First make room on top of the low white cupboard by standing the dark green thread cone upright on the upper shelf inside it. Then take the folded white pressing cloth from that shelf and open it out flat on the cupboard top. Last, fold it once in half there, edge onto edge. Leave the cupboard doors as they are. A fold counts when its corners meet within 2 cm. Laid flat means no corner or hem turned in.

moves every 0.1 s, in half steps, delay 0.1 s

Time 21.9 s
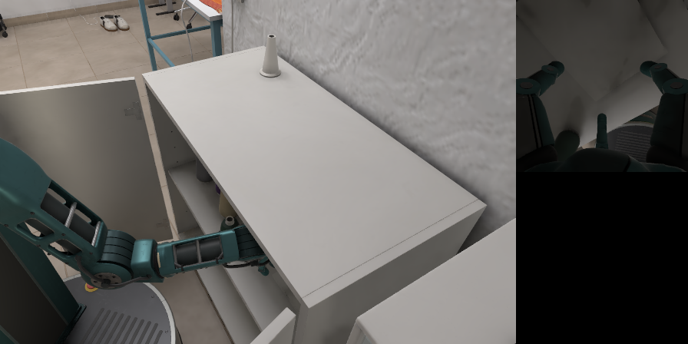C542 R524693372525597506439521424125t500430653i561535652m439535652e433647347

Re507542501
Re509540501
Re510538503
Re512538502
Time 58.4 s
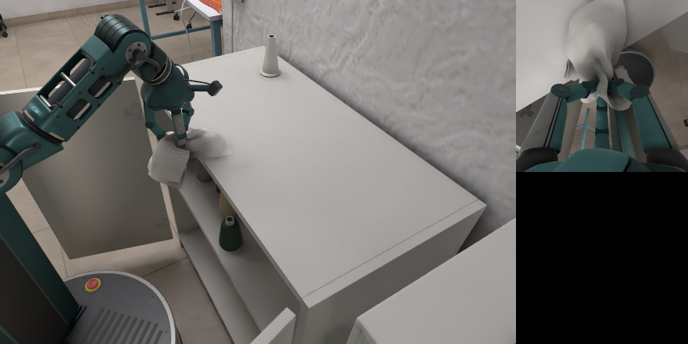C542 R459615401501600500449500414006t500487651i510506651m491505651e403584347

R542482485501498502500
R543488485
R545496484
R546502486
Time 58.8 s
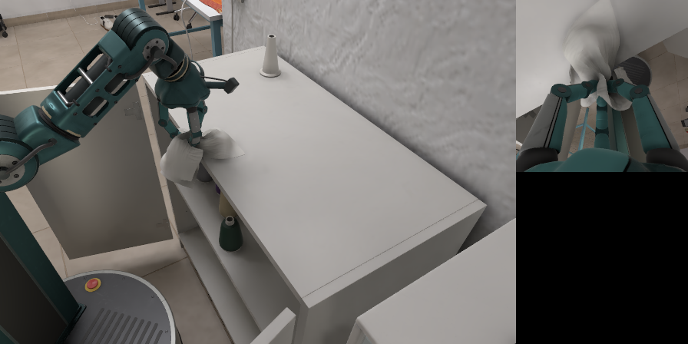C542 R468611398500600501450501413006t500487651i510506651m491505651e409583350

R546506486
R542506487
R527504493
hold
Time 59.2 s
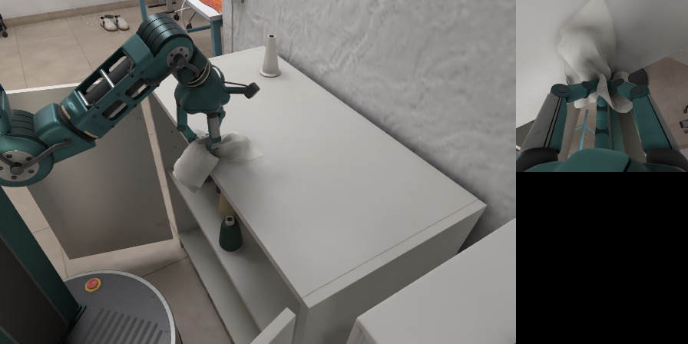C542 R477612395500600501450500413006t500487651i510506651m491505651e414582351

R502500499
hold
hold
hold
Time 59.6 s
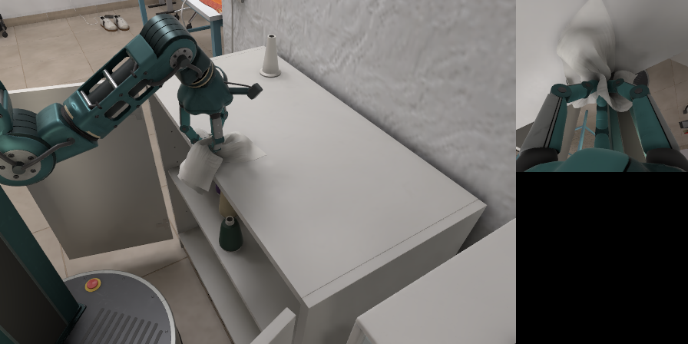C542 R477613395500600501450500413006t500487651i510506651m491505651e415582352

R528500500
R555500497
R572500497
R573500499497500499500
R572500501
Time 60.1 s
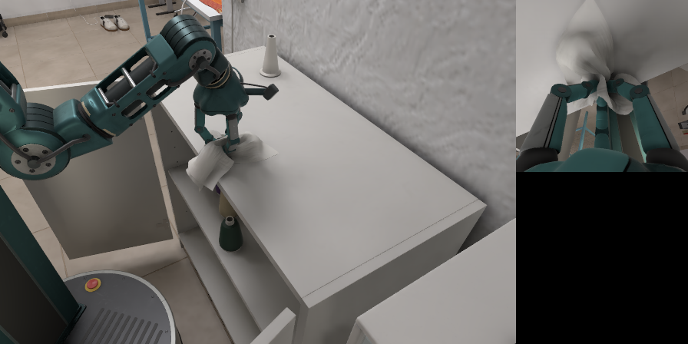C542 R488613394500600500450500413006t500487651i510506651m491505651e425579355

R571500504
R569500507
R565500506
R541502505
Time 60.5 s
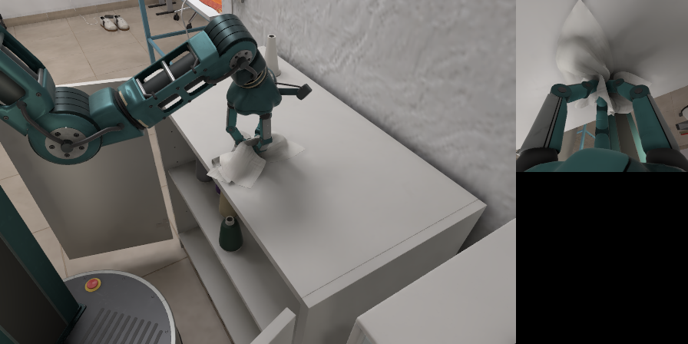C542 R503613395500600499450499413006t500487651i510506651m491505651e437574358

hold
hold
R497498499
hold
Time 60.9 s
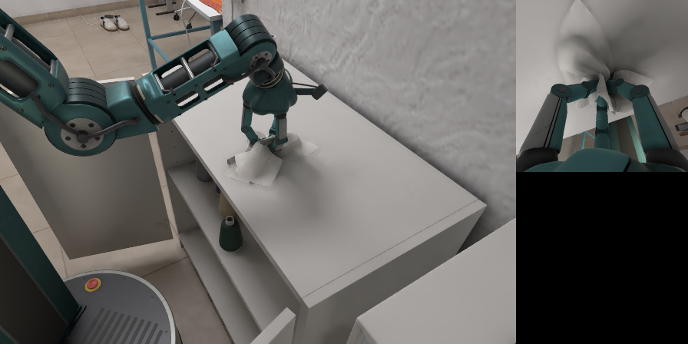C542 R507613395500600499450499413006t500487651i510506651m491505651e438573358

hold
hold
R493512488502502499500
R486522475
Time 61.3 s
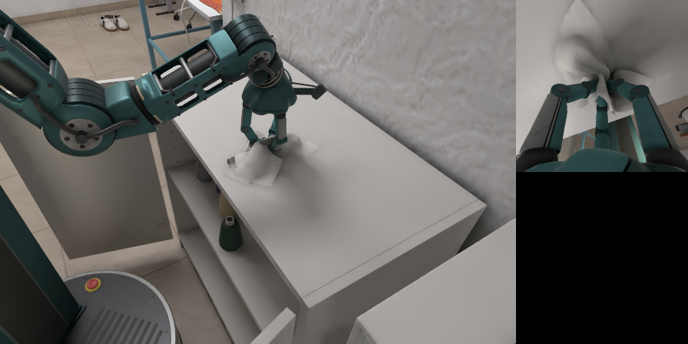C542 R507613395500600499450499413006t500487651i510506651m491505651e438573358

R487518479
hold
R500502500
R501502502501500502500
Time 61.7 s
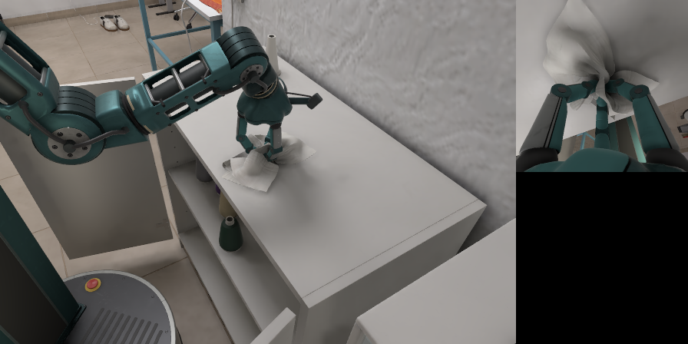C542 R505616392501600500449501414006t500487651i510506651m491505651e435575356

hold
hold
R500506500
R500512500
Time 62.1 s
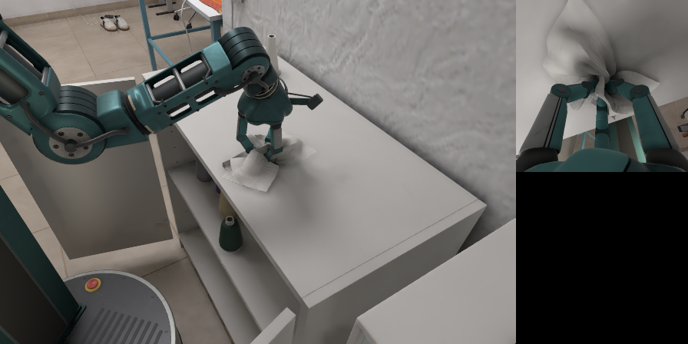C542 R505616392500600501449500414006t500487651i510506651m491505651e435575356

hold
R500506500
hold
hold
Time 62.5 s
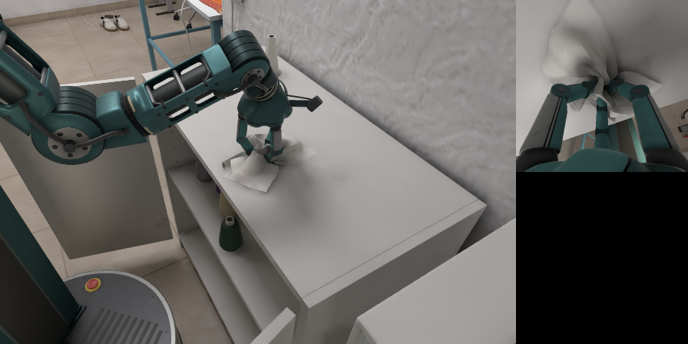C542 R505617392500600501449501414006t500487651i510505651m491505651e435575356

hold
Rt500487504i510506504m490506504
Rt500460507i538522508m461522508
Rt500435502i558533503m443533503
Rt500442498i557533496m441534497
Rt500463493i548528488m448530488
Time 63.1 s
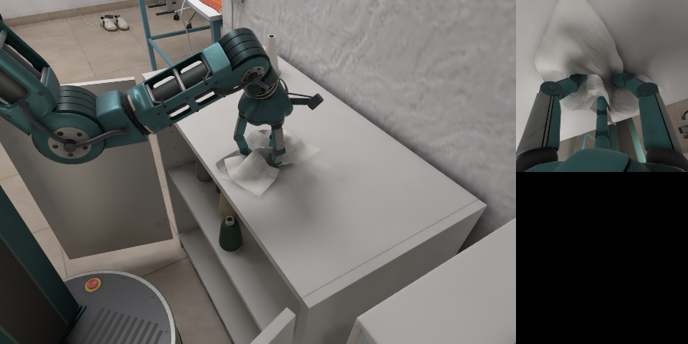C542 R505616392501600501449501414068t500452659i536521659m468519658e435575356

Rt500478493i522513492m463522485
Rt500491497i504502498m477513487
Ri494497503m502499501
Rt500503501m513493507
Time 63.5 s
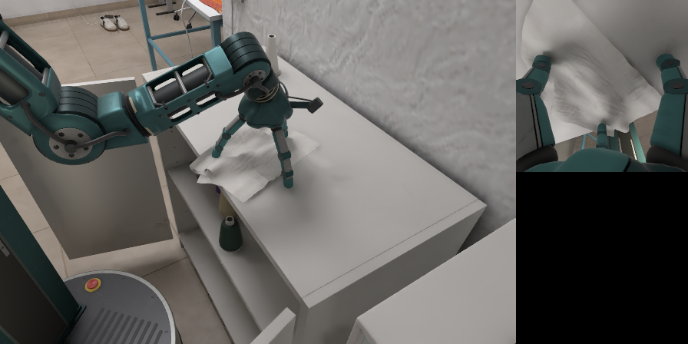C542 R505618392500600501449500414148t500411651i577545650m412551644e435575356

Rt500505501m515491508
R502502499t500505501
R502504499t500503501
R500504500m502499501
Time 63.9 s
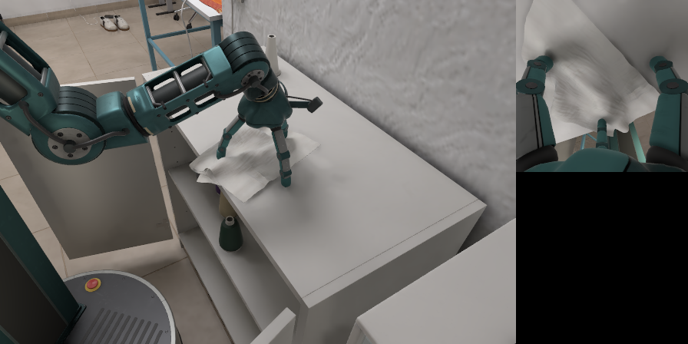C542 R505618392500600501449500414148t500415652i573542653m426543652e435575356

hold
hold
Ri499499500m503498502
hold
Rt500501501
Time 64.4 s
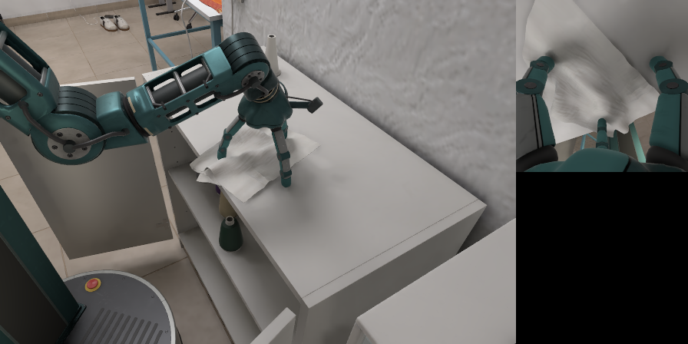C542 R505618392500600501449501414148t500416652i572542652m426543652e435575356

hold
Rm504498501
Rt500501500
hold
Rm503498501
Rt500501500
R501504497497500499500
R505502485490504496500
R512498470481510490500
R516500453484522491500
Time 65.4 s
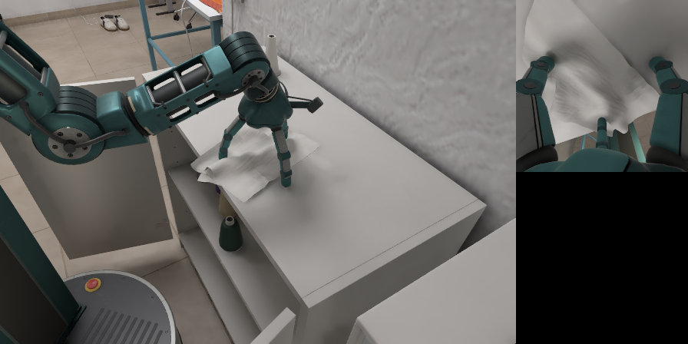C542 R505617391501600499448499414148t500416652i572542652m428541652e435575356

R516502444492530497500
R516504438497536499500
R518504437497538499500m502499501
R516504438497538499500
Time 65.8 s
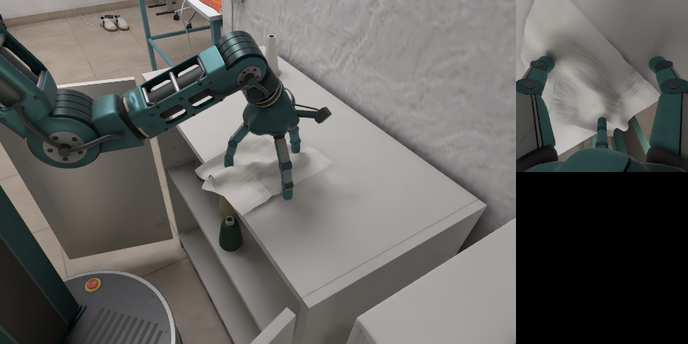C542 R508617380503600492433496426148t500416652i572542652m428541652e434576354

R515504436497536499500t500502501
R514504432497536499500
R511504426497536499500
R508504428498536501500
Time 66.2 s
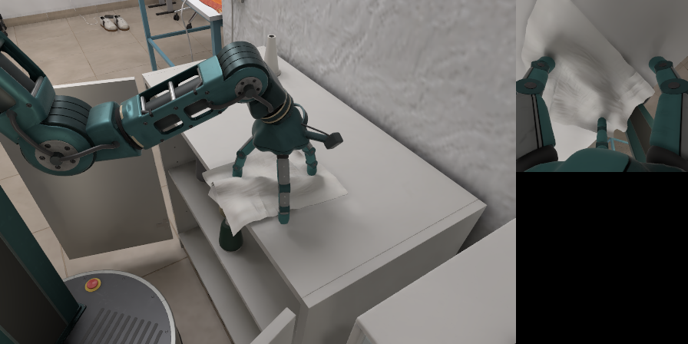C542 R511617368501600491416496446148t500417653i572542652m428542652e434576351

R502504430498534501500
R490504437498530501500
R478504444497522499500
R480504465498512501500t500501500
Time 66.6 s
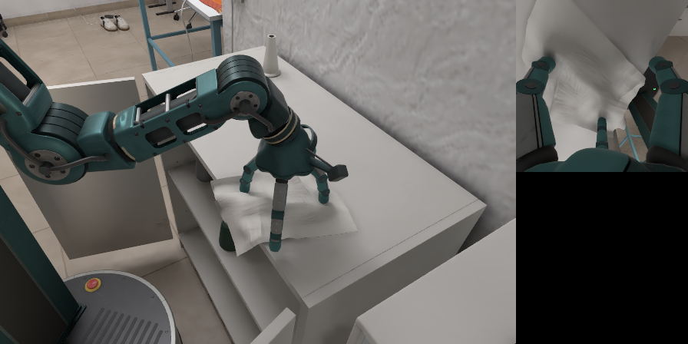C542 R511617353499600492405496469148t500417653i572542652m428541653e431578346

R490504485498506501500t500500499
hold
hold
hold
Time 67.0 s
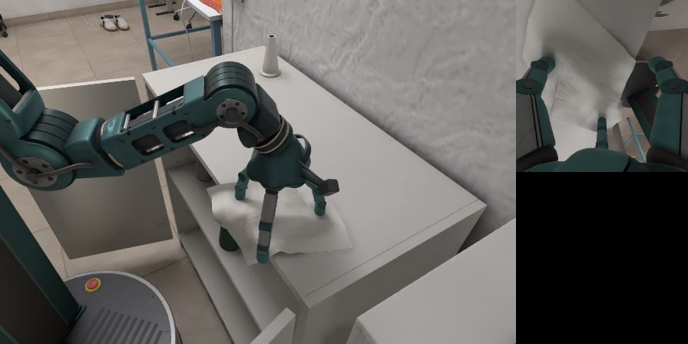C542 R509617350498600492404496473148t500417652i572542652m428541653e430578346

Rt500500501m501499501
Rt500499501
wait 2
R499504498
R508504503498498501500
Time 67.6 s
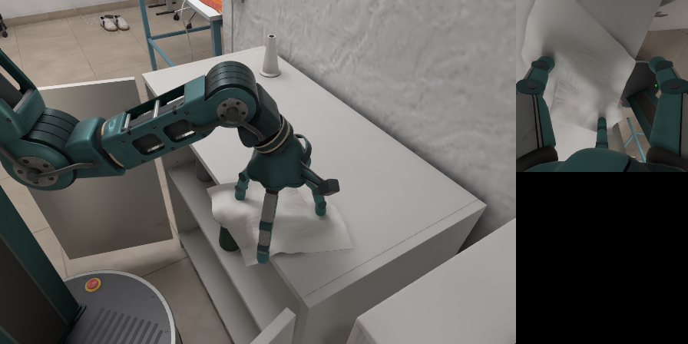C542 R509617350498600492404496473148t500416653i572542652m428542653e430578346

R530504520498494501500
R551504540498490501500t500501500
R561504551498488501500
R558504552498484501500
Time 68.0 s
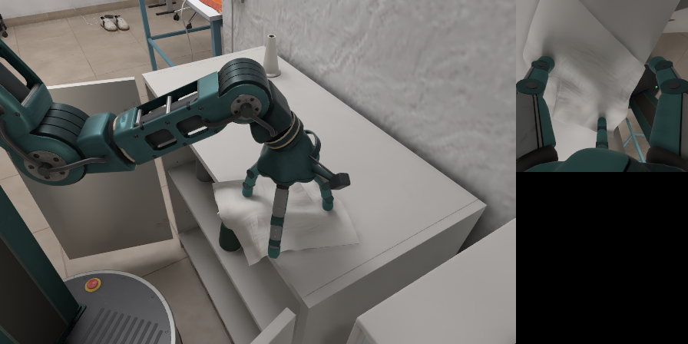C542 R514617353498600491405496469148t500416653i572542652m428542653e435576347

R541504548498478501500
R525506542498472501500m501499500
R513506538498466501500
R506506536500462500500
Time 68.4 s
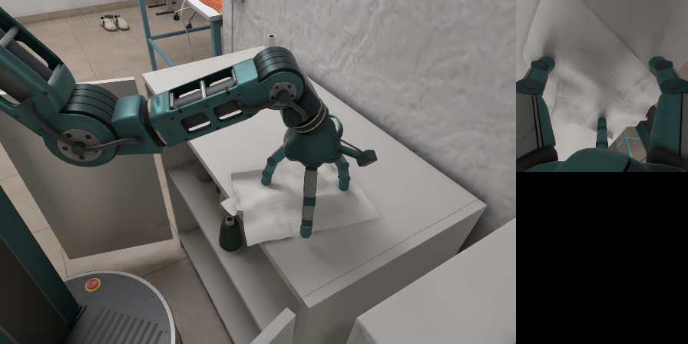C542 R524617363499600490411495456148t500417653i572542652m428542653e444571351

R503506535500460500500
R500506537500460500500
R495506536498462501500
R493506537499462503500
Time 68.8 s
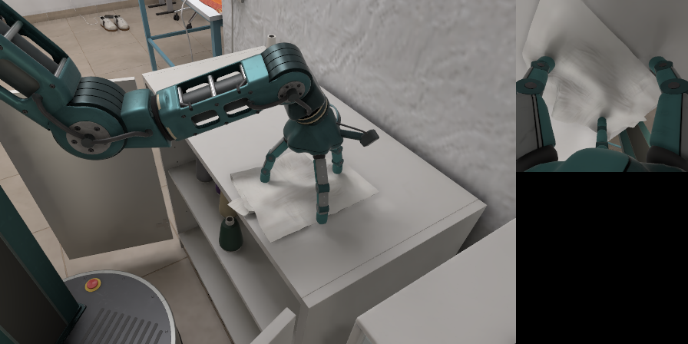C542 R525617370502600491426496433148t500417653i572542652m429541653e446569352

R491506538499460503500
R490506539500460500500m499500500
R490506539500460500500
R488506539499460503500
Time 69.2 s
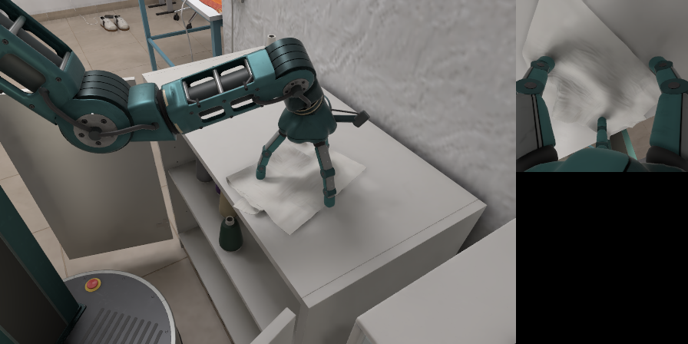C542 R524617378505600492447495415148t500416652i572542652m429541653e448568354

R486508540499460503500
R483508539498460501500
R481506540498460501500
R481508540498462501500
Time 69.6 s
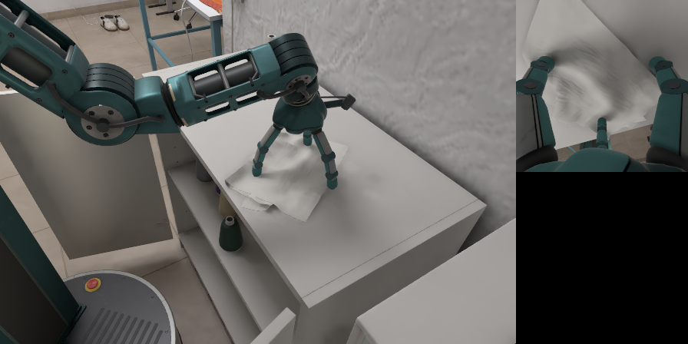C542 R522617386506600493472495404148t500416652i572542652m427542652e450567356

R481508540499462503500
R479508539499460503500
R477508539498460501500
R476508542498460501500m502499501
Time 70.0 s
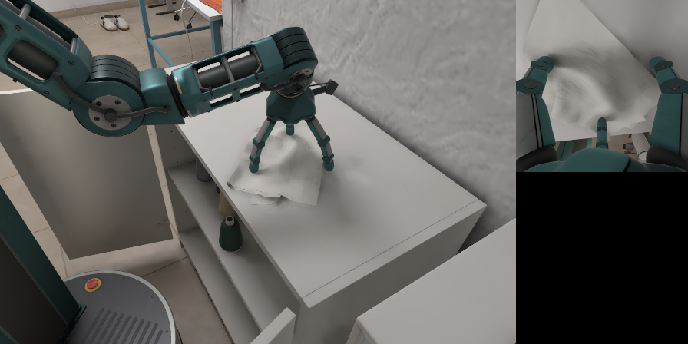C542 R518617394508600495499496400148t500416652i572542652m427542652e451565359

R476508542498460501500
R473508541498460501500t500501500
R471508542498460501500
R471508542498460501500m503498501
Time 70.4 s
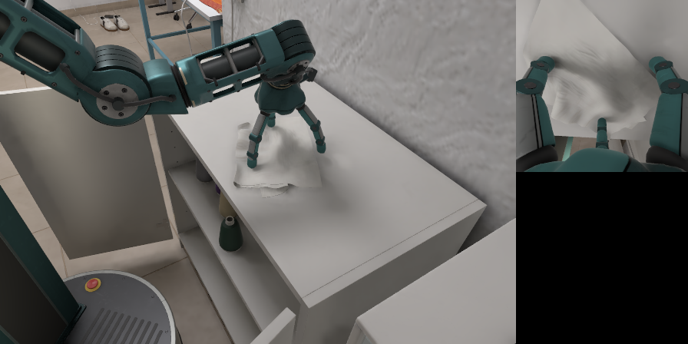C542 R514617402509600498527496404148t500417652i572542652m427542652e452563363

R471508542498460501500
R471508540498460501500
R471508540498460501500t500501501
R474508536497466499500
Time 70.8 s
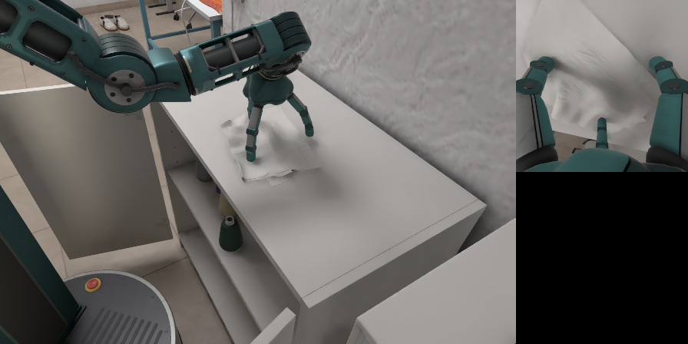C542 R508617412508600500555496417148t500417652i572542652m428542652e453560370

R485508521497480499500
hold
Rm502499501
R497508499
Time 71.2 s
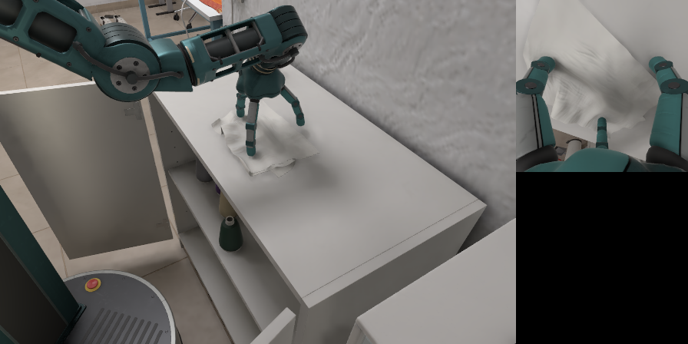C542 R505617416508600501565496424148t500417653i572542652m428542652e454559371

hold
hold
R497480499
R497456499
R501460502t500499500m499500500
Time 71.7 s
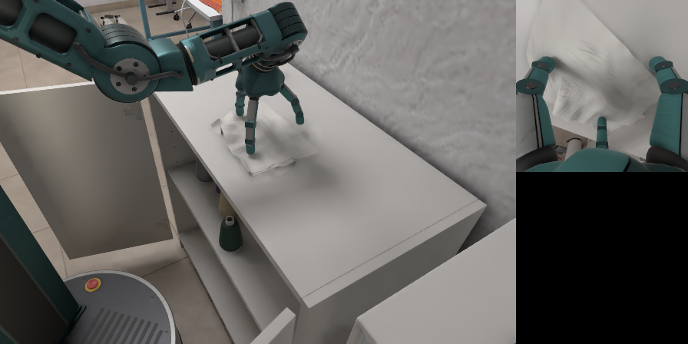C542 R505614415508600501565495424148t500418653i572542652m429541653e453559371

R500482500
hold
hold
R459506489499500509500t500503500i498499500m502499500
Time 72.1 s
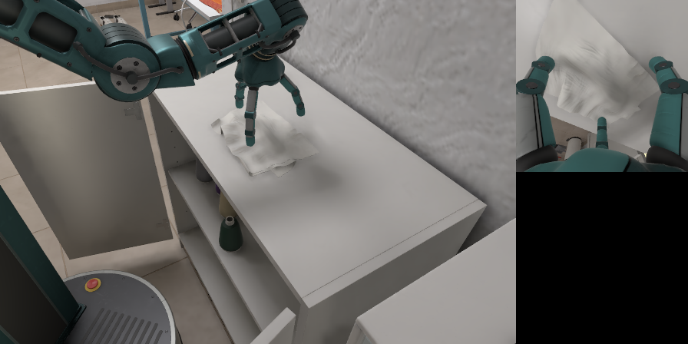C542 R505610416508600500565495424148t500416653i572542652m428541653e453559372

R425512478498500516500t500508500i493496500m506496500
R437510482496500512500t500512500i490494500m509495500
R474502493498500505500t500510500i490494500m509495500
R496500500t500508499i490494499m509495499
